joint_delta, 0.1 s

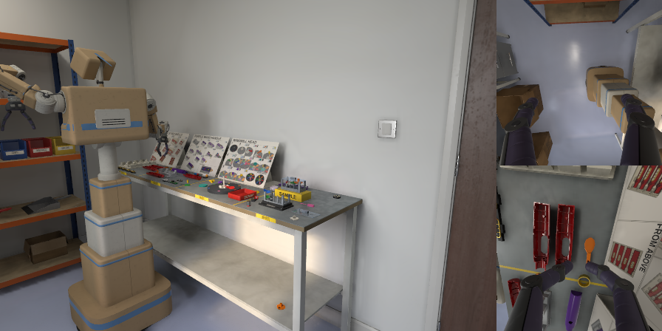R joints 34 24 40 62 -5 -107 44, 374 -578 110, -1 11 -99, 9 -99 -11, 18, tips 0 -18 146, 0 17 146. L joints 142 48 -124 114 -84 33 -122, 335 350 380, 0 0 -100, 0 -100 0, 126, tips 0 75 146, 0 -74 147. Torso joints 626. Base. Camera -1871 750 501, 69 -70 -19, -72 -70 -1

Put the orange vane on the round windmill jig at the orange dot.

R486519526464492537474500t500500500i500500500 L499499500499500500500500
